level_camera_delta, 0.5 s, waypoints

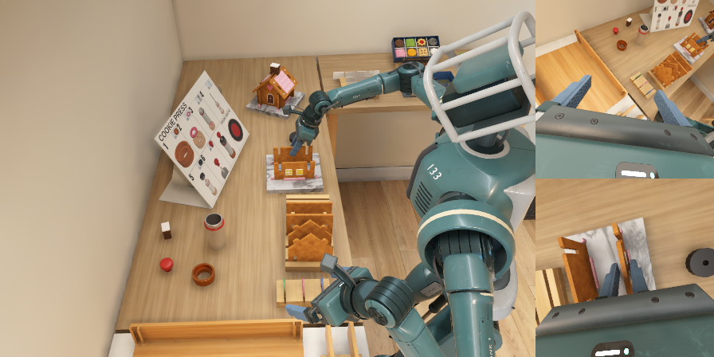R 49 1016 1305, -42 91 0, -1 -1 100, 20. L 60 774 549, -51 65 57, 74 -2 68, 110. Base. Camera 1092, -3 66 75, 100 4 0

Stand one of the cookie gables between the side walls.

R512439474500501498500 B500500500
